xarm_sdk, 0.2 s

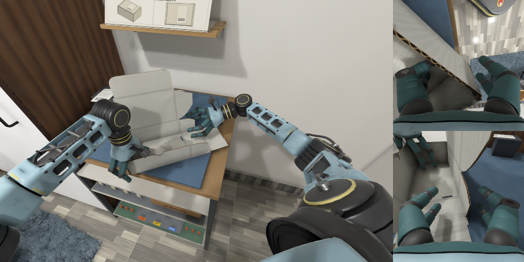R 563 -307 59, 42 83 -37, 90 -44 3, 71, tips 18 -44 131, 19 44 131, -19 44 131, -19 -44 131. L 513 -45 30, -1 2 -100, -52 85 2, 69, tips 19 43 129, 19 -42 129, -19 -65 129, -19 43 129. Base. Head -33 43. Camera 124 -48 505, 61 -40 -69, -54 -84 0
right.set_servo_cartesian([563.2, -306.8, 58.9, 175.3, -68.5, 68.2])
right.set_gripper_position(540)
right.move_thumb(18.5, -43.5, 131.2)
right.move_index(18.6, 43.6, 130.7)
right.move_middle(-18.6, 43.8, 131.3)
right.move_ring(-18.6, -43.6, 131.1)
left.set_servo_cartesian([513.4, -44.7, 30.0, 178.6, -0.1, -148.5])
left.set_gripper_position(527)
left.move_thumb(18.6, 43.1, 129.3)
left.move_index(18.6, -42.4, 129.2)
left.move_middle(-18.6, -65.3, 128.6)
left.move_ring(-18.6, 43.0, 129.1)
base.move(0.0, 0.0, 0.0)
head.move(-32.9, 43.1)

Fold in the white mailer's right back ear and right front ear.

right.set_servo_cartesian([559.2, -314.1, 57.9, 178.5, -67.7, 63.6])
right.set_gripper_position(543)
right.move_thumb(18.9, -43.6, 131.0)
right.move_index(18.6, 43.7, 130.6)
right.move_middle(-18.6, 43.7, 131.3)
right.move_ring(-18.6, -44.2, 131.6)
left.set_servo_cartesian([514.2, -47.8, 34.4, 177.9, 0.0, -148.6])
left.set_gripper_position(531)
left.move_thumb(19.1, 43.0, 128.6)
left.move_index(18.6, -42.6, 129.1)
left.move_middle(-18.6, -45.3, 129.6)
left.move_ring(-18.6, 42.9, 129.2)
base.move(-0.2, 0.2, 0.0)
